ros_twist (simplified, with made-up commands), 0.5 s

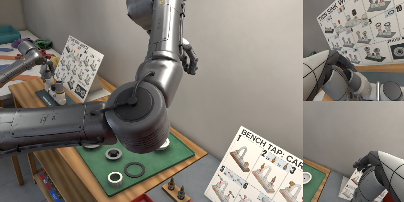R 667 -140 490, 0 0 -100, 100 0 0, 104, tips 9 -10 133, 25 112 135, 7 113 135, -11 113 131. L 405 747 112, -1 0 -100, -67 -74 0, 49, tips 13 -16 134, 25 -81 135, 7 -81 136, -11 -44 68. Base. Camera 239 -785 843, 42 75 -51, 88 -46 5

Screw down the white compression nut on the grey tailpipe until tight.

right_twist: {linear: {x: 0.001, y: 0.000, z: 0.000}, angular: {x: 0.00, y: 0.00, z: 0.00}}
right_gripper: {position: 0.104}
right_thumb: {thumb_x: 0.000, thumb_y: 0.000, thumb_z: 0.000}
right_index: {index_x: 0.000, index_y: 0.000, index_z: 0.000}
right_middle: {middle_x: 0.000, middle_y: 0.000, middle_z: 0.000}
right_ring: {ring_x: 0.000, ring_y: 0.000, ring_z: 0.000}
left_twist: {linear: {x: 0.001, y: 0.001, z: -0.002}, angular: {x: 0.00, y: 0.00, z: -1.96}}
left_gripper: {position: 0.034}
left_thumb: {thumb_x: -0.002, thumb_y: -0.002, thumb_z: 0.000}
left_index: {index_x: 0.000, index_y: 0.000, index_z: 0.000}
left_middle: {middle_x: 0.000, middle_y: 0.000, middle_z: 0.000}
left_ring: {ring_x: 0.000, ring_y: -0.002, ring_z: -0.008}
cmd_vel: {linear: {x: 0.000, y: 0.000}, angular: {z: 0.000}}
